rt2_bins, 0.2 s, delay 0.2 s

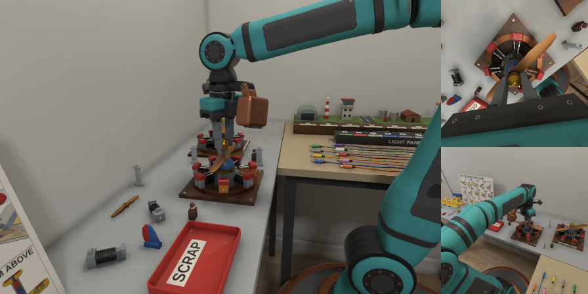R 318 295 121, 0 0 -100, 34 -94 0, 26. Camera -307 548 341, 88 -34 -32, -37 -93 -3

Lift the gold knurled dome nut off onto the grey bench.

0 128 128 129 128 128 128 254
